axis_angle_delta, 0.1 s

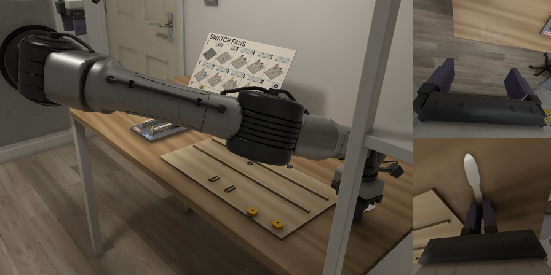R 544 -562 12, 1 0 -100, -16 -99 0, 9. L 332 443 304, 0 0 -100, 0 -100 0, 94. Base. Camera -146 -890 538, 56 70 -44, 78 -63 0

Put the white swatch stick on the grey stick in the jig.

right position: -0.1 -0.1 0.6; rotation: -0.80 -0.58 0.16 0.1; gripper: 0.0
left position: 0.0 0.0 0.0
base: 0.0 0.0 0.0
